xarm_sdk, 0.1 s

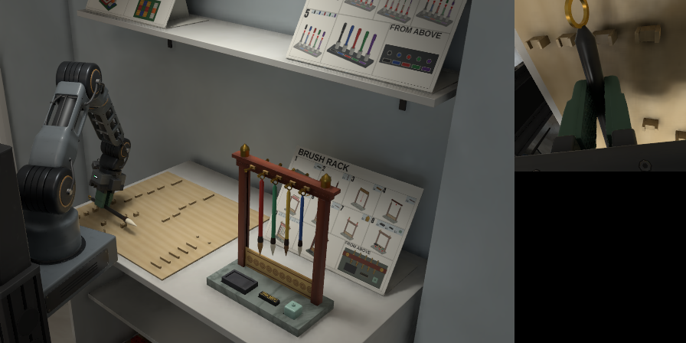R 427 142 51, -33 12 -94, 89 -28 -35, 12. Base. Camera -915 -1003 986, 82 37 -43, 42 -91 2
arm.set_servo_cartesian([427.0, 142.3, 50.8, -159.8, -0.8, 72.1])
arm.set_gripper_position(106)
base.move(0.0, 0.0, 0.0)

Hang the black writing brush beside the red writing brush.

arm.set_servo_cartesian([429.0, 131.8, 62.8, -161.5, -4.1, 64.2])
arm.set_gripper_position(2)
